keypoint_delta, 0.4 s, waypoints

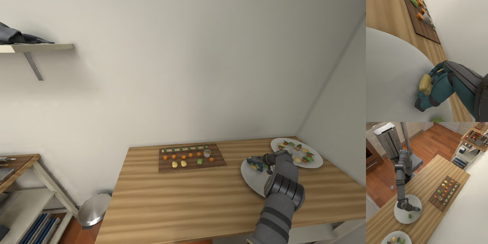R 449 681 559, 12 99 9, -59 0 80, 28, tips 13 12 93, 13 68 93, 5 37 62. Base. Camera 690, 0 52 85, 100 0 0

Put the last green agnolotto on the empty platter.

R495473500505500494493500508t500493503i500507503m500500500 B500500500
